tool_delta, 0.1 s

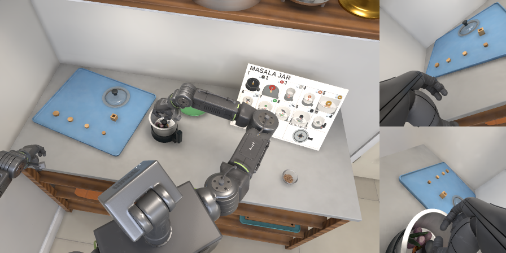R -72 950 666, 0 100 1, -95 -1 31, 7, tips 15 23 91, 16 48 92, 6 37 56, -9 35 50, -18 34 45. L -508 942 448, 0 100 -1, 18 -1 -98, 44, tips 13 -11 105, 20 -68 105, 5 -68 105, -8 -34 55, -18 -33 50. Base. Camera 1082, 4 83 55, 100 -5 0

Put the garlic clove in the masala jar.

R485498467500498498513t498493500i498512499m500500505r500500503l500499503 L500500500500500500501t500500500i500500500r500500499l501500499 B500500500
